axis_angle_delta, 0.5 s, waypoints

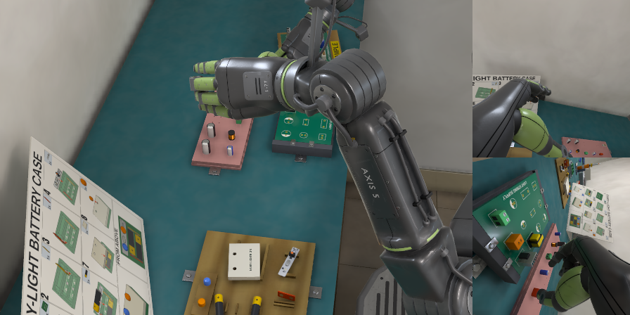R 488 -193 73, 65 2 -76, -1 100 3, 26, tips 15 19 125, 16 75 126, 7 44 74, -10 40 64, -21 39 59. L 467 282 462, 22 -81 -55, -96 -27 1, 96, tips 15 12 123, 21 -106 124, 4 -106 125, -13 -107 122, -28 -104 102. Base. Camera 310 992 1022, 17 -69 -71, -98 -19 -5

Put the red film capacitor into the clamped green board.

right position: 6.7 -0.7 -2.4; rotation: -0.75 -0.08 -0.66 1.3; gripper: 2.5; thumb: 0.0 0.0 0.0; index: 0.0 0.0 0.0; middle: 0.0 0.0 -0.1; ring: 0.0 0.0 0.2; little: 0.0 0.0 0.0
left position: 0.0 0.0 0.0
base: 0.0 0.0 0.0
